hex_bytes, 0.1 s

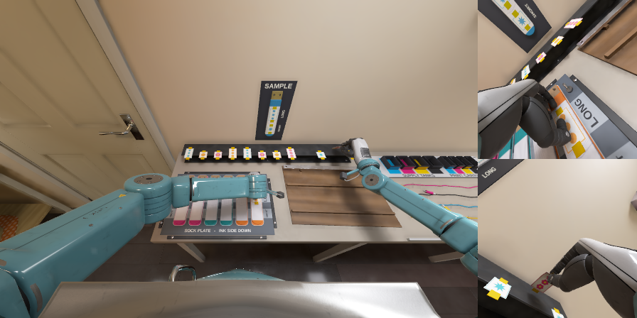R 459 498 493, 1 64 77, 13 -76 64, 0, tips 15 38 124, 17 50 125, 6 44 66. L 66 621 341, 0 100 -5, 0 -5 -100, 15, tips 17 -25 107, 17 -68 108, 6 -43 74. Base. Head 0 50. Camera 627, 0 77 64, 100 0 0

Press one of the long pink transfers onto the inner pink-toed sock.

800800800800800800FFF80080080080080080080080080080080C80D800800800D5C800800800800800800800800800800800800800800
